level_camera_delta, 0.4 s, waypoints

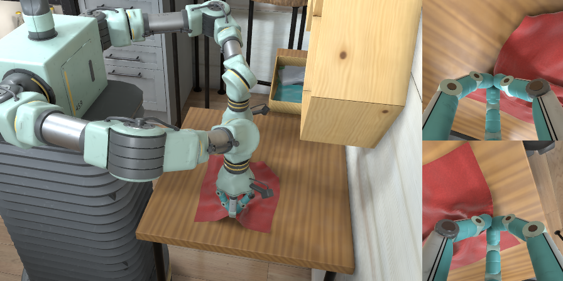R 59 793 725, 0 100 0, -93 0 -37, 0, tips 0 -9 145, 5 4 144, -7 5 143. L 77 791 974, 0 100 0, 79 0 -62, 1, tips 0 9 145, 7 -2 144, -8 -4 145. Base. Camera 846, 0 62 79, 100 0 0

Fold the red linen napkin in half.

R493464499500502500500t500510495i490493493m509494494 L501465500500502500499t500492496i488505493m514507491 B500500500
